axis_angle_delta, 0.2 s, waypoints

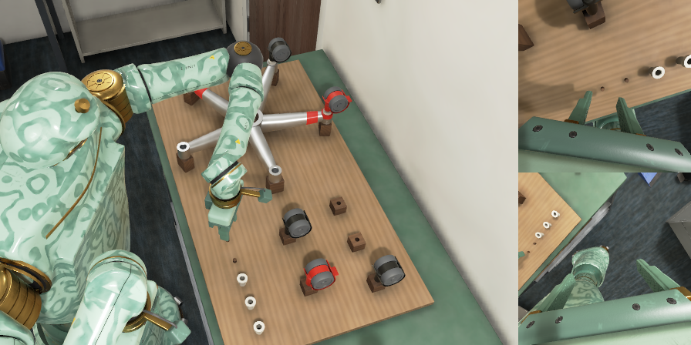R 332 -244 306, 0 0 -100, 0 -100 0, 110. L 380 126 91, 0 1 -100, -8 -100 -1, 44. Base. Camera 577 -526 1189, -11 59 -80, 98 20 1

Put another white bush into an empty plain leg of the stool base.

right position: 0.0 0.0 0.0
left position: -0.1 0.0 0.0
base: 0.1 -0.3 0.2
